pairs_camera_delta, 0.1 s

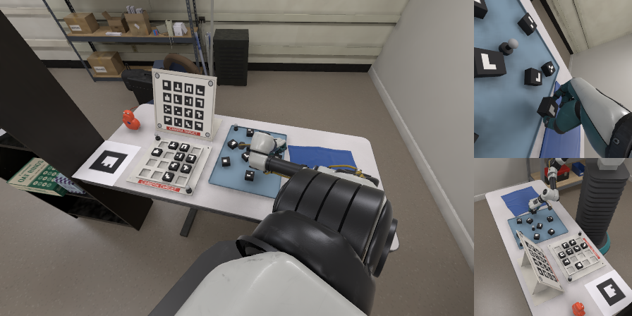R 184 -3 858, 39 67 64, 31 -75 59, 21, tips 15 22 124, 15 71 125, 6 43 71, -10 41 63, -21 39 57. Base. Head -50 51. Camera 732, 0 -62 -78

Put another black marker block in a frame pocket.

position x=-14 y=-13 z=-22 rotation rx=-0.3 ry=-3.7 rz=-4.6 grip=-15 thumb thumb_x=+1 thumb_y=+17 thumb_z=-4 index index_x=+2 index_y=-17 index_z=-4 middle middle_x=+0 middle_y=+0 middle_z=-2 ring ring_x=+0 ring_y=+0 ring_z=-2 little little_x=+0 little_y=+1 little_z=-2 | base forward=+0 left=+0 turn_left=+0.0
